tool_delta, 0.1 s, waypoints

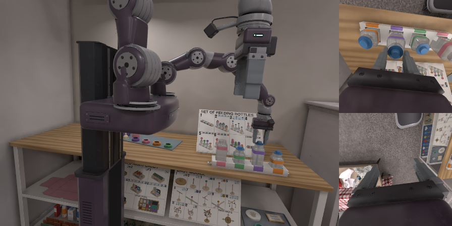R 170 15 412, 0 100 0, 16 0 99, 94. L 497 293 937, 2 100 7, -96 0 27, 42. Base. Camera 455, 1 17 98, 100 -5 0

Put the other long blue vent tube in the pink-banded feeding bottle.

R500500500500500500500 L491512471500500499500 B501500500
